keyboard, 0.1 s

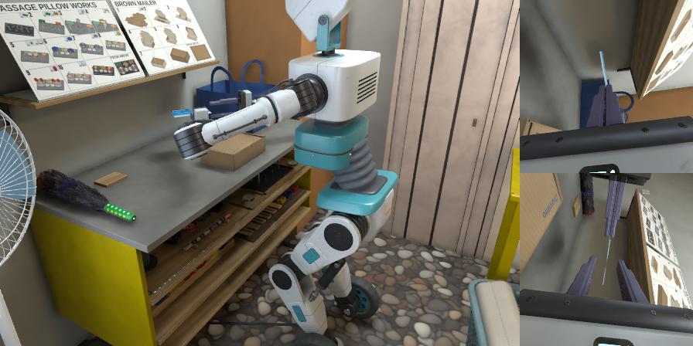R -204 435 1596, -94 0 -35, 0 -100 0, 43. L -271 435 1512, -35 0 94, 0 -100 0, 1. Base. Camera 624, -1 42 91, 100 2 0

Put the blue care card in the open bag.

R> a12 s4 L> x1
